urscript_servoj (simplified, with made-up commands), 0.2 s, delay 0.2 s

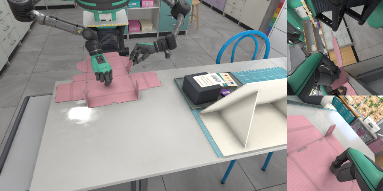R joints 88 33 -98 98 43 -54 61, 563 -30 765, 1 -1 -100, 94 34 1, 0, tips 14 44 122, 22 46 123, 6 48 123, -10 43 56, -22 42 51. L joints 32 58 -42 102 -50 62 20, 441 113 788, 50 -73 -46, 81 59 -6, 0, tips 14 -41 124, 24 -49 125, 6 -50 125, -10 -41 60, -21 -40 55. Torso joints 191. Base. Camera 1272 -10 1284, -74 16 -65, 20 98 2
right: servoj([1.5390, 0.5829, -1.7146, 1.7052, 0.7585, -0.9510, 1.0691])
right: rq_move(255)
right: set_thumb([0.014, 0.044, 0.122])
right: set_index([0.022, 0.046, 0.123])
right: set_middle([0.006, 0.048, 0.123])
right: set_ring([-0.010, 0.043, 0.056])
right: set_little([-0.022, 0.042, 0.051])
left: servoj([0.5625, 1.0123, -0.7330, 1.7716, -0.8777, 1.0898, 0.3551])
left: rq_move(255)
left: set_thumb([0.014, -0.041, 0.124])
left: set_index([0.024, -0.049, 0.125])
left: set_middle([0.006, -0.050, 0.125])
left: set_ring([-0.010, -0.041, 0.060])
left: set_little([-0.021, -0.040, 0.055])
set_torso([0.191])
set_base([0.000, 0.000, 0.0000])

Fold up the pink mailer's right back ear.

right: servoj([1.5274, 0.5757, -1.7215, 1.6892, 0.7510, -0.9431, 1.0727])
right: set_thumb([0.022, 0.083, 0.098])
right: set_index([0.017, 0.029, 0.114])
right: set_middle([0.004, 0.030, 0.111])
right: set_ring([-0.011, 0.042, 0.056])
left: servoj([0.6343, 0.9196, -0.7959, 1.8035, -0.9696, 1.0191, 0.4714])
left: set_thumb([0.015, -0.043, 0.123])
left: set_index([0.023, -0.048, 0.125])
left: set_middle([0.006, -0.048, 0.124])
set_base([0.000, 0.000, -0.0001])
